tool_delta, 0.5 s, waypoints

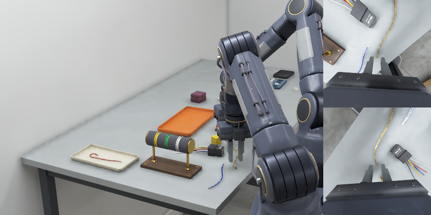R 210 762 1723, 0 100 0, -95 0 -32, 24. L 205 764 1564, 0 100 -1, 99 0 13, 21. Base. Camera 1654, -1 35 94, 100 4 0

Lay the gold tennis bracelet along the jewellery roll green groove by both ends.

R500496532500500500494 L497501530500501500496 B500500500
